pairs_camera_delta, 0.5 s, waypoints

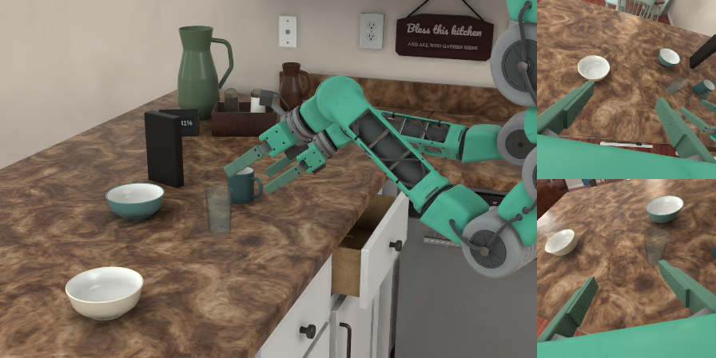R 6 0 1822, -82 54 21, 2 -34 94, 104. L -43 -35 1505, -70 44 56, 47 -30 83, 104. Base. Camera 798, -1 -94 -34

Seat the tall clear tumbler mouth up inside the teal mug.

R: position x=-2 y=-2 z=+1 rotation rx=+0.1 ry=+0.0 rz=+0.0 | L: position x=-2 y=-1 z=+1 rotation rx=+0.1 ry=+0.0 rz=+0.1 | base forward=+84 left=-48 turn_left=+0.0
